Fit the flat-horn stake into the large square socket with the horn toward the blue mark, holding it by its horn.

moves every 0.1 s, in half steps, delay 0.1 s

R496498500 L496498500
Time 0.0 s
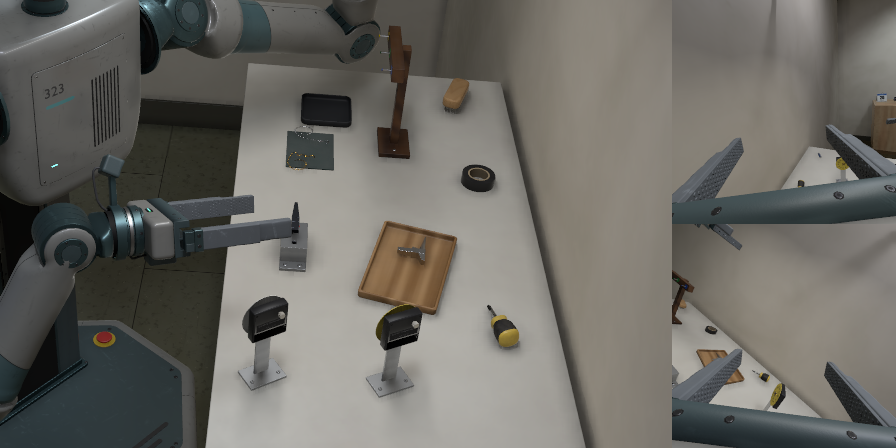C538 R497730544592507538538461416128e393796497 L552688656550507414413497450128e526764738

R498494500 L496494500
R498486500e500488500 L496484500e500488500
R498472500e500474502 L496470500e500472500
R496454498e498458502 L496454498e500456500
R496440498e502444500 L496440498e500442502
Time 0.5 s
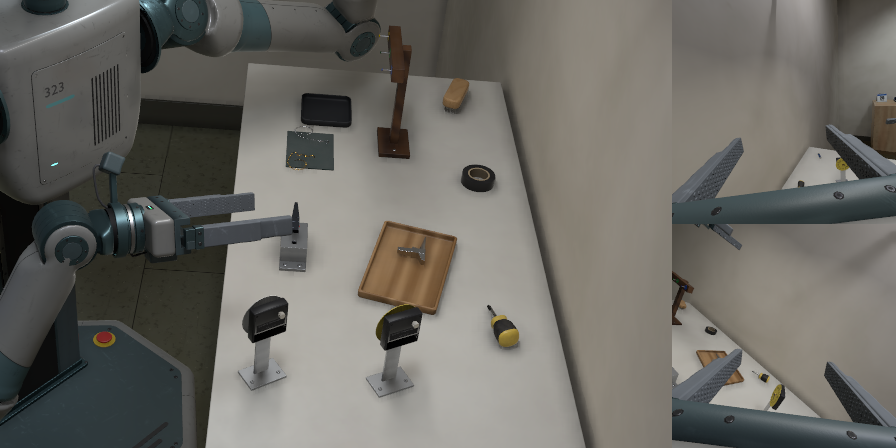C538 R498728544592507538538461416128e394794497 L552686656550507414413497450128e526762738

R496426500e507432495 L496426498e501428506
R498428500e505432495 L498428500e500430504
R498430500e506434497 L498428500e500430504
R496436500e502438500 L496434500e500438500
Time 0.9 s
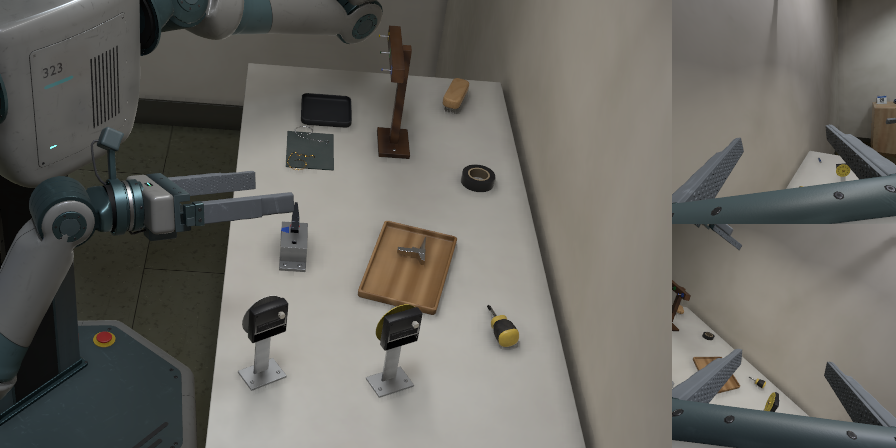C538 R497718544592507538538461416128e395784497 L552677656550507414413497450128e526752739

R496436498e500440500 L496436500e500438500
R496438498e500442500 L496438500e500442498
R496440498e500442500 L496438500e500442498
R498442500e498444502 L496440498e500444498
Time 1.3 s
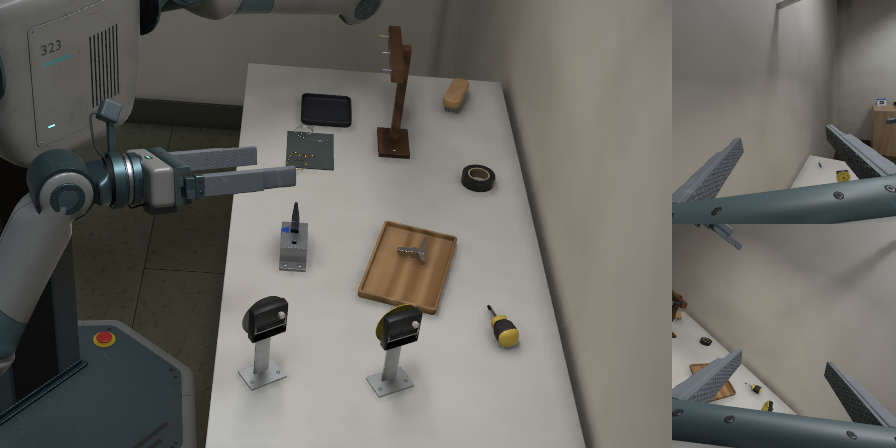C538 R497708544592507538538461416128e395775497 L553667656550507414413497450128e526742739

R498440500e498442502 L496440498e500442498
R496438500e498442502 L496438498e500442498
R496438500e498440502 L496436500e500440498
R496440500e498442502 L496438500e500442498
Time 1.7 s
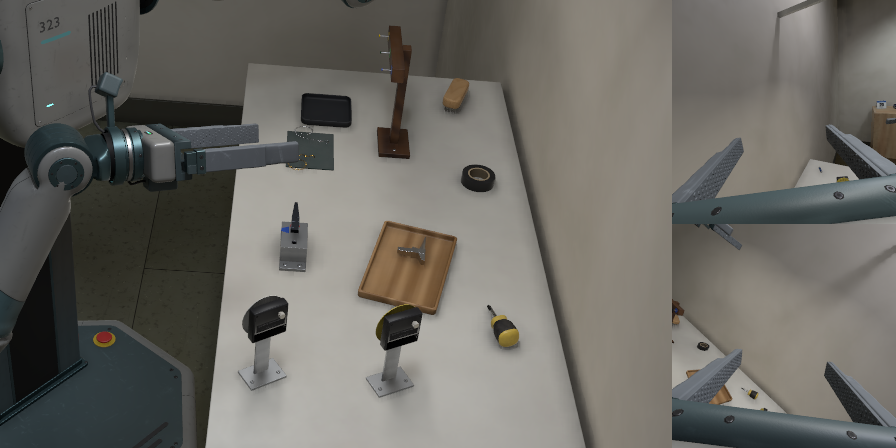C538 R498699544592507538538461416128e395766497 L553658656550507414413497450128e526733739

R496448500e495448505 L496446500e499452494
R496460498e493460505 L496460498e499464492
R496474498e495476505 L496476498
Re498488502
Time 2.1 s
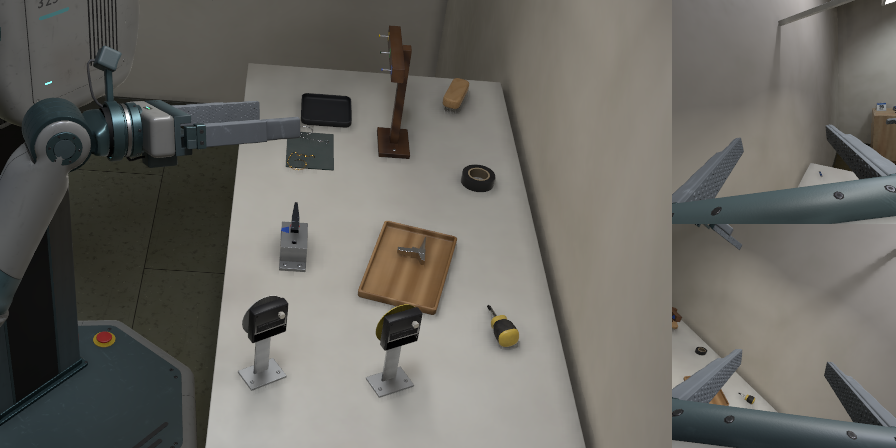C538 R497691544592507538538461416128e394757497 L552649656550507414413497450128e526725739

R498494500
hold
hold
hold
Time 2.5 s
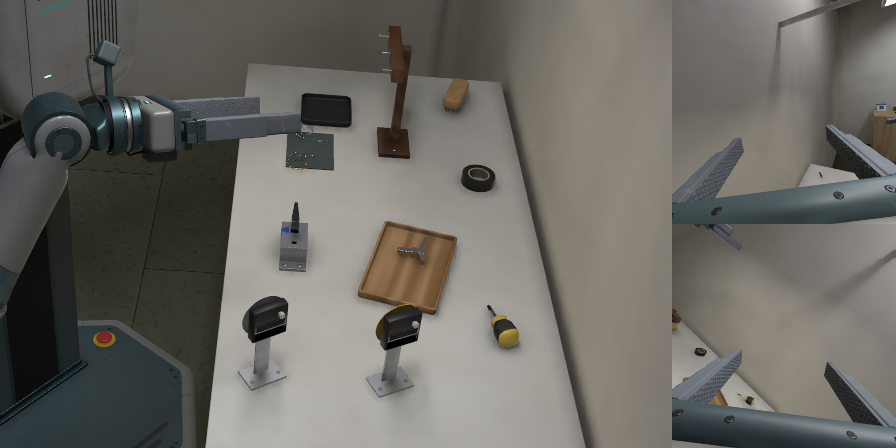C538 R497690544592507538538461416128e394756498 L553648656550507414413497450128e526724738

L496496500
R496500502
R500510514497496504500
R504526532493490509494
R509546557488484516500
R514564579484478520489
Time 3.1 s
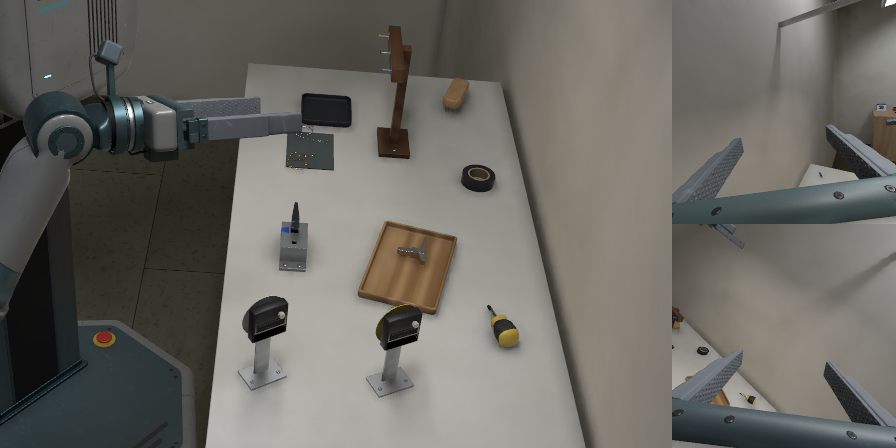C538 R498691546591509539540460417122e394755497 L553648656550507414413497450128e526724738

R516580597481474526500
R519590606479470529486
R518596613480470531500
R518600613478468533484
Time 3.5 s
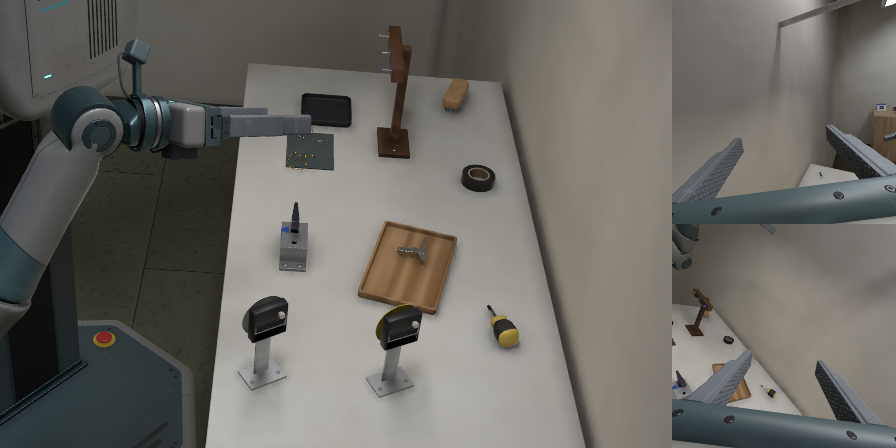C538 R501702559584524549554459427097e401754498 L553648656550507414414497450128e526724738

R515600611478468533500
R515602611478468533485
R513604609478468531500
R511604607476468531487
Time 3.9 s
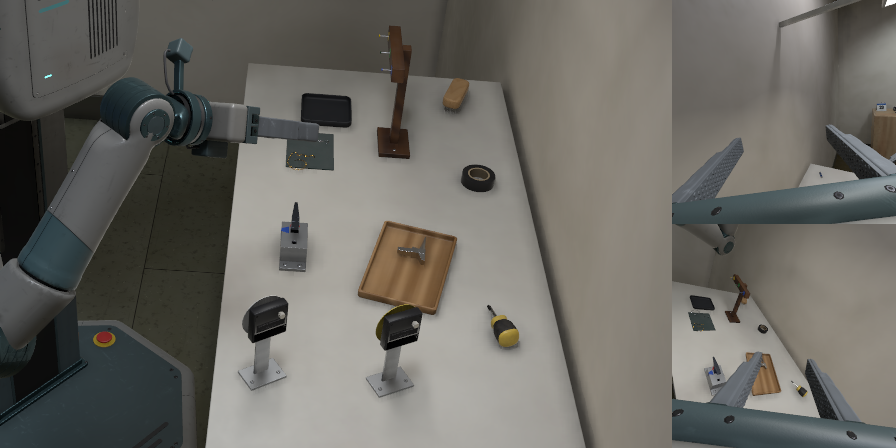C538 R504718576569543558572462442066e413752501 L553648656550507414414497450128e526724738

R511606603476468531500
R508606600476468533492
R508610596478468533500
R505610592478468533500
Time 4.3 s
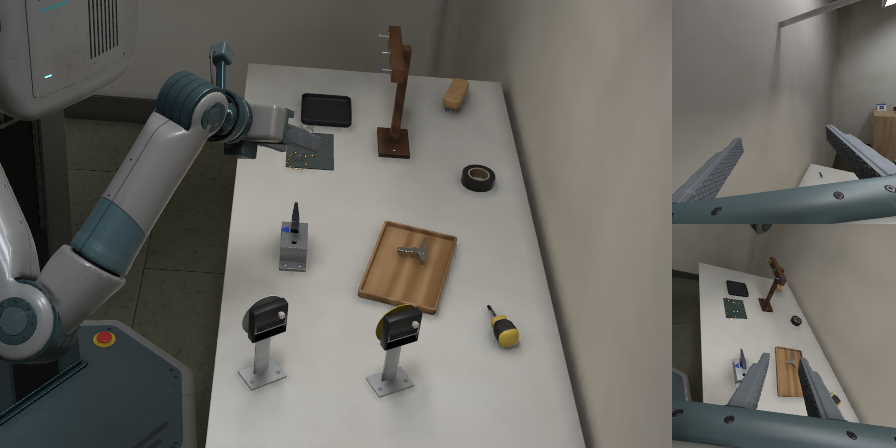C538 R506735593550561561586469460045e426750508 L553648656550507414414497450128e526723738

R502610586478468531500e578496565
R502610580476468531500e577494569
R499610573476468531500
R496610567476468531500
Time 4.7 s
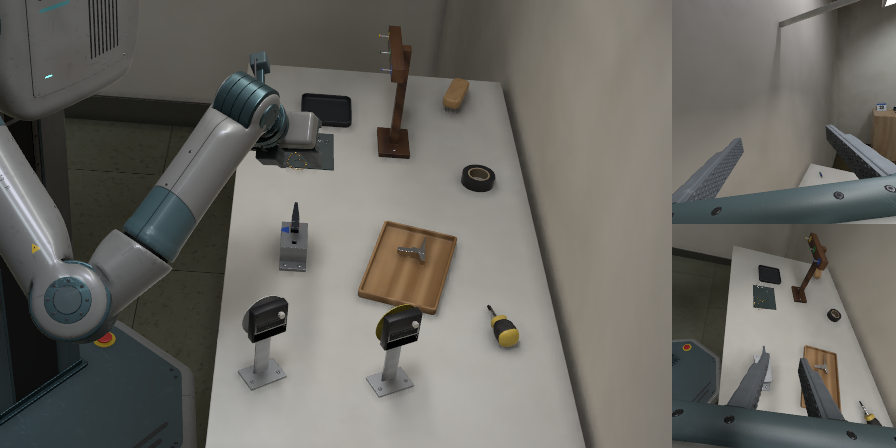C538 R507753607527575560596481479045e438749517 L553648656550507414414497450128e526723738

R495604557479472529500
R494594547481476524500
R494578535488484518500
R495562527493490509500
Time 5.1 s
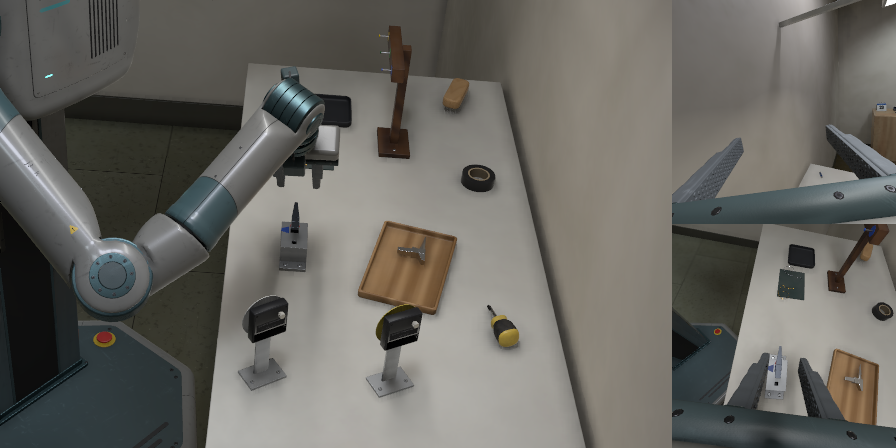C538 R507769617505585553600496497045e447748528 L553648656550507414414497450128e526723738

R496542515
hold
hold
hold
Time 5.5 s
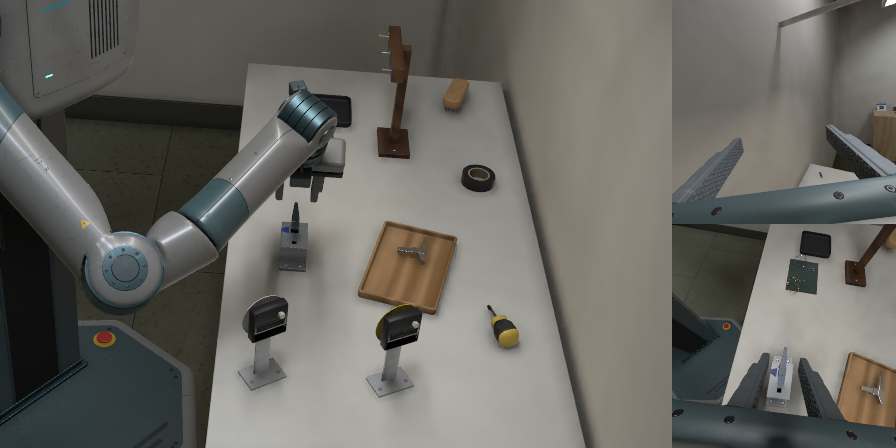C538 R507778620499586550600500501045e449749531 L553648656550507414413497450128e526723738

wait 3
R496498500
R494496501
hold
hold
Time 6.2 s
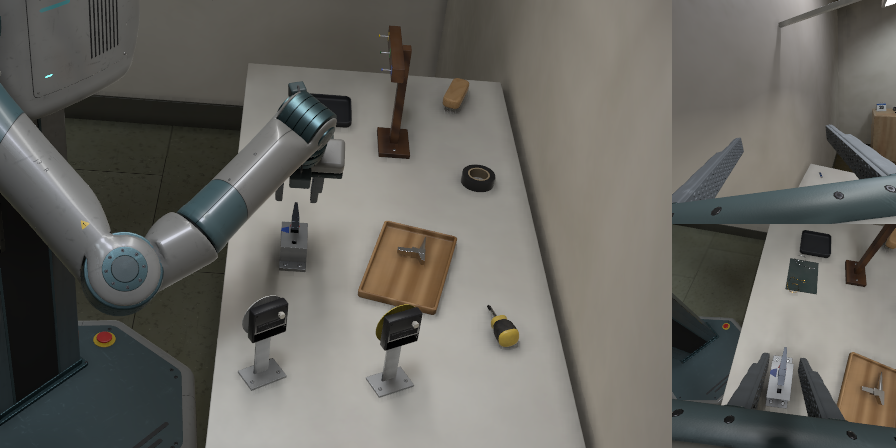C538 R507778620500586550600500501045e448750531 L553648656550507414413497450128e526723738

hold
hold
R498510504500500500496
R499524508500502500491
R500542514
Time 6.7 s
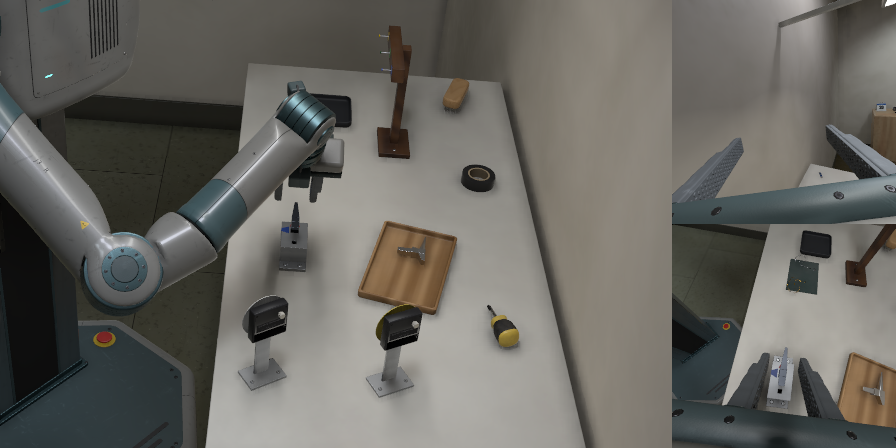C538 R506778620500586550600500501041e448750531 L553648656550507414413497450128e526723738

R500550516498502500497e490528521
R500552516
R500544514
R499534512
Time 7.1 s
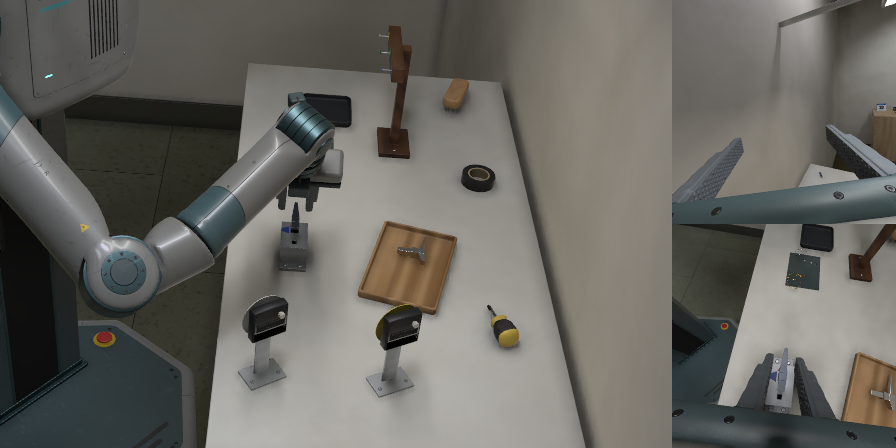C538 R507785622500587550600500500033e447753534 L553648656550507414413497450128e526723738

R499524508
hold
hold
hold
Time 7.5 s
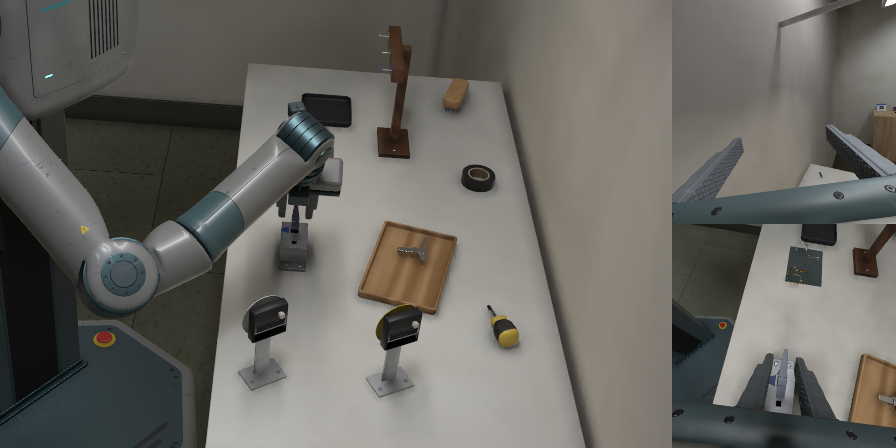C538 R507790624500587550600500500033e446755536 L553648656550507414413497450128e526723738

R496498498500500498467
hold
hold
hold
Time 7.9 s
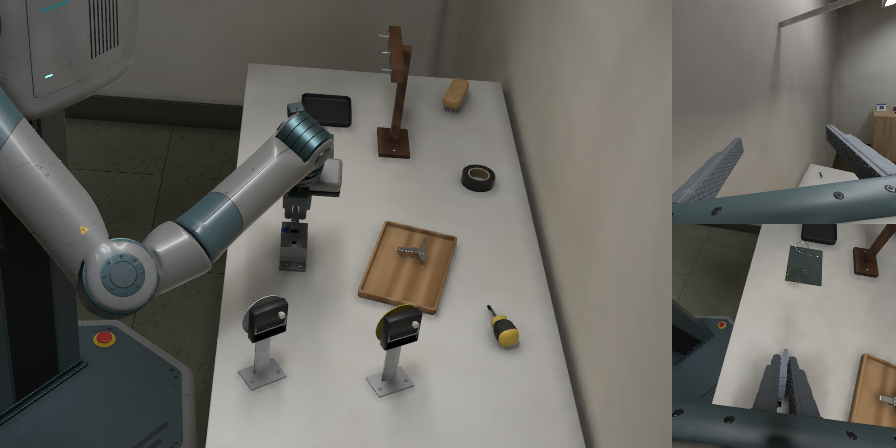C538 R507790624500587549600500500011e446755536 L553648656550507414413497450128e526723738

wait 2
R496494500
R496488500
R496478500
R496468500
R496462498
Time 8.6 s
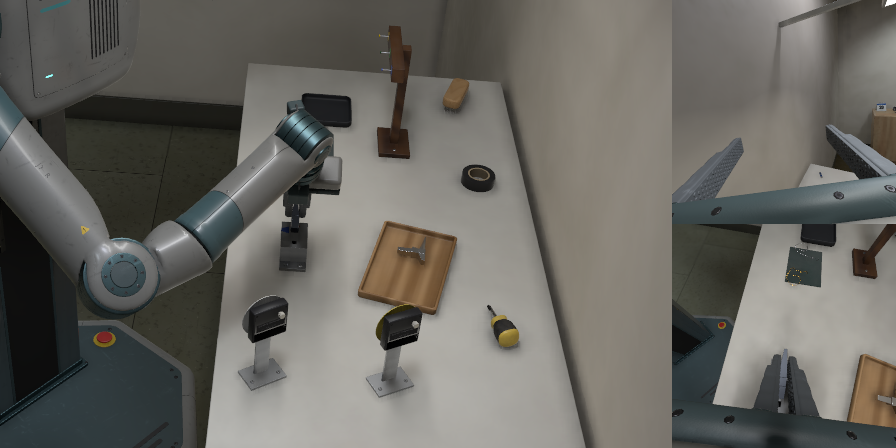C538 R507789624500587550600499500011e446755535 L553648656550507414413497450128e526723738

R498462498
R496464498500496500500
R496472500500490500500
R492478501500480500500
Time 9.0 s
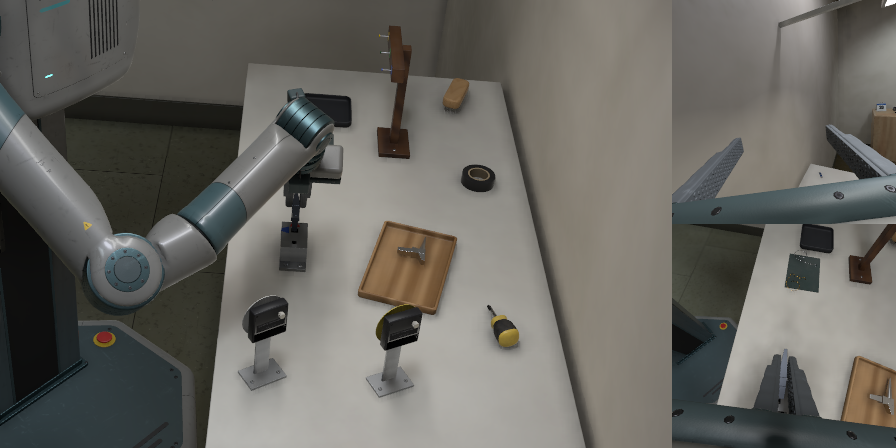C538 R507783624500587549600500501011e448753535 L553648656550507414413497450128e526723738

R492482499500470500500
R488484499500460500500
R488488497500454500500
R486492498500450500500
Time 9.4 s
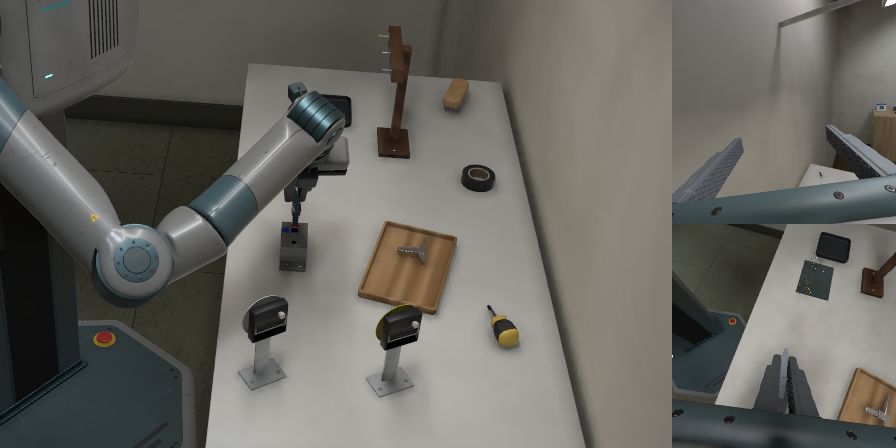C538 R506781624492587549599500517011e451749535 L553648656550507414413497450128e526723738

R485494496500448500500e531474524
R485496496500448500500
R485496494500448500500
R485496494500448500500e538452516
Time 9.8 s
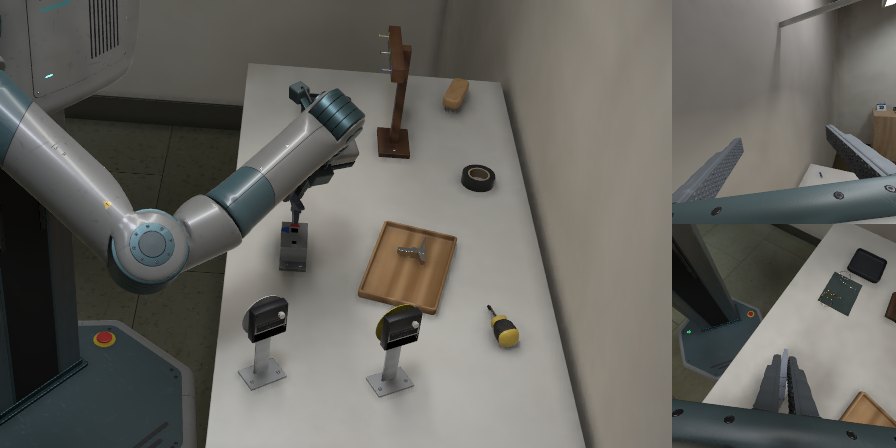C538 R504780623479587545590500543011e456745538 L553648656550507414413497450128e526723738

R485498494500448500500e540442513
R487498492500448500500e543430509
R489498491500448500500e540436515
R489500491500448500500e539440521
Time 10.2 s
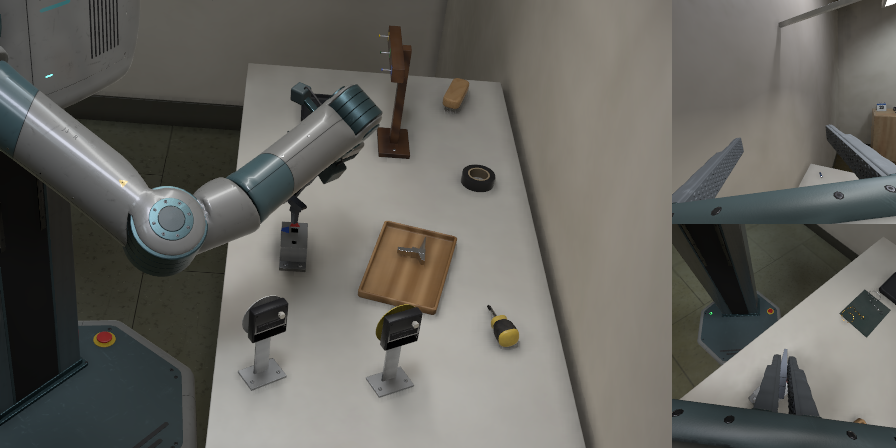C538 R502780622467587537575500567011e461737540 L553648656550507414413497450128e526723738

R489500491500448500500e537440526
R491502491500448498500e534446530
R491502489500448498500e534444532
R490504487500448498500e532446534
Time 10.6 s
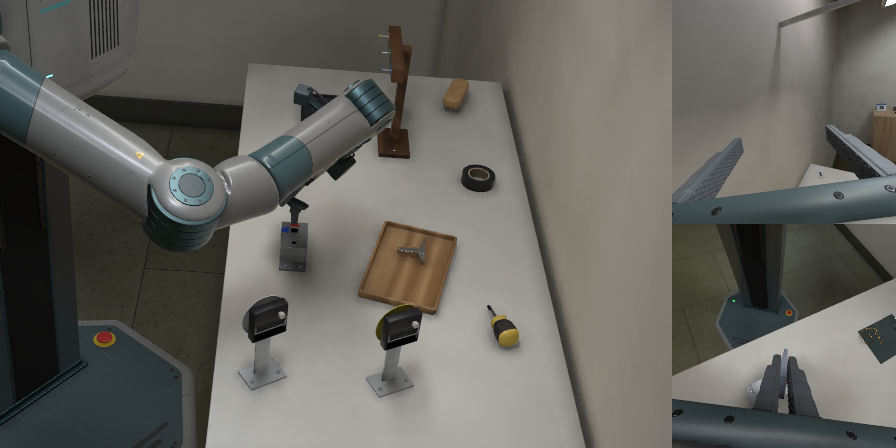C538 R501781621458587526553500585011e467728544 L553648656550507414413497450128e526723738

R492504487500448500500e529452537
R494504487500448500500e529448539
R495502489500448500500e525452539
R495500489500452500500e521462538
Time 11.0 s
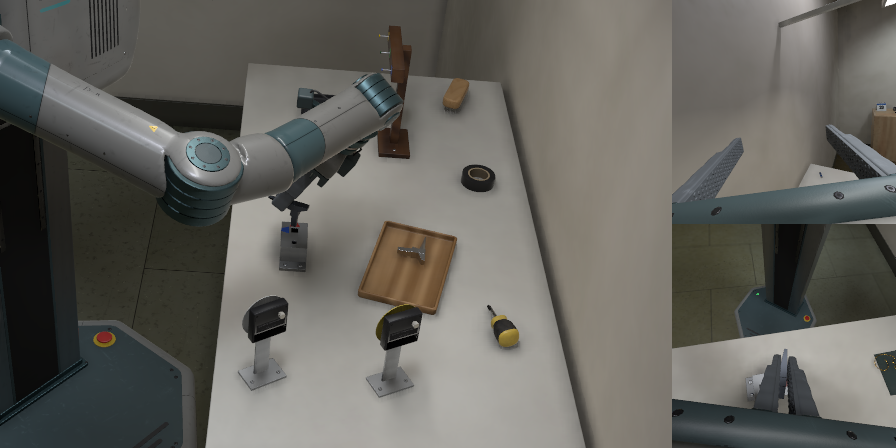C538 R500782619452587514528500596011e472720549 L553648656550507414413497450128e526723738

R495500489500458500500e516474536
R495500491500466500500
R497498492500474498500
R498498496500482498500
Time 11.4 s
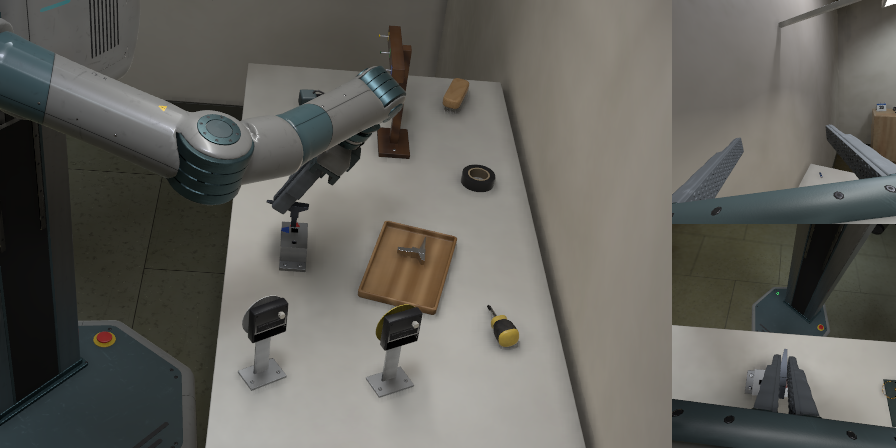C538 R500782617450586503506500600011e474715554 L553648656550507414413497450128e526723738

hold
hold
hold
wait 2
R496500500
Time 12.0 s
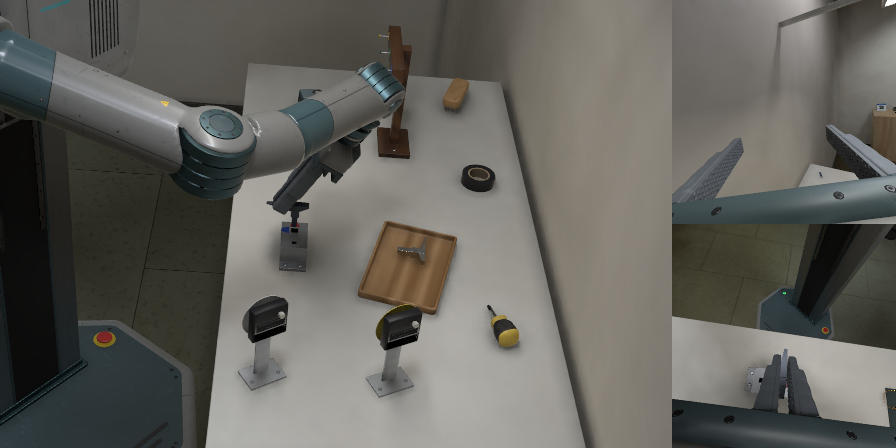C538 R500782617450587500500500600011e475714555 L553648656550507414413497450128e526723738

R496504500
R496508500
R498510500
R498512500
R498512498
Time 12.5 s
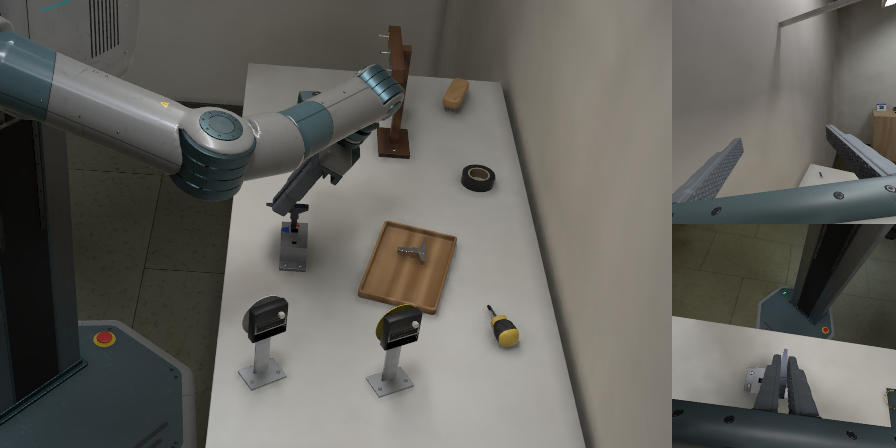C538 R500783617450587500500500600011e475715555 L553648656550507414413497450128e526723738

R498512498
R498516498
R498498500
R498498498
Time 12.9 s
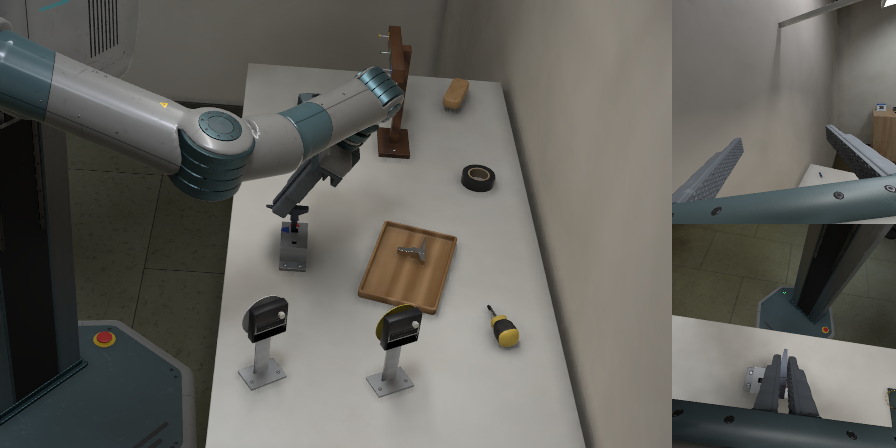C538 R500784617450587500500500600011e475715556 L552648656550507414413497450128e526723738

hold
hold
hold
hold
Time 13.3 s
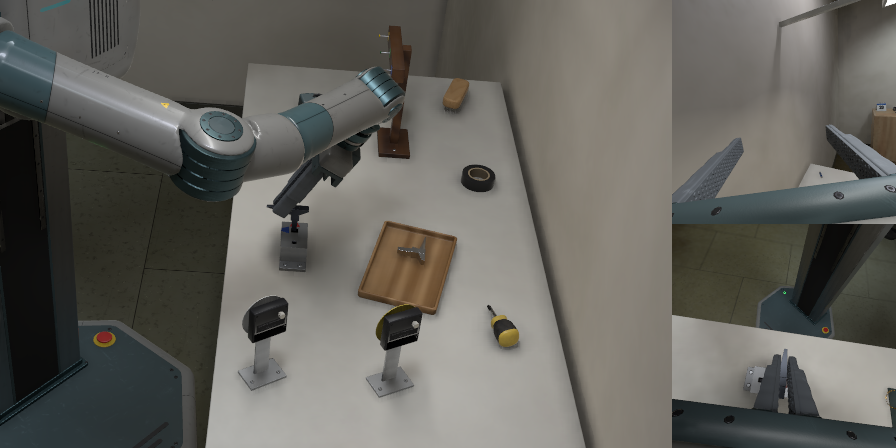C538 R500784617450587500500500600011e475715556 L553648656550507414413497450128e526723738

hold
hold
R498494498
hold
R500494496
